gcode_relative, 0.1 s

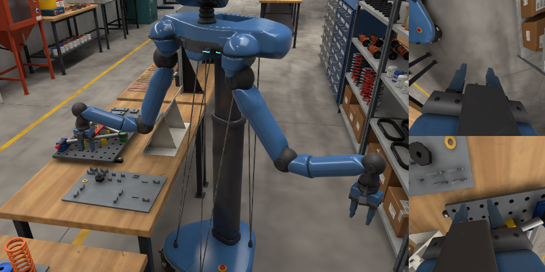R 396 -518 113, 0 -1 -100, 54 -84 0, 47. L 37 746 172, 0 1 -100, 0 100 1, 47. Base. Camera 1098 996 1028, -63 -61 -48, -68 73 -2

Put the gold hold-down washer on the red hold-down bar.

T1 G91 G1 X16.5 Y17.0 Z-4.1
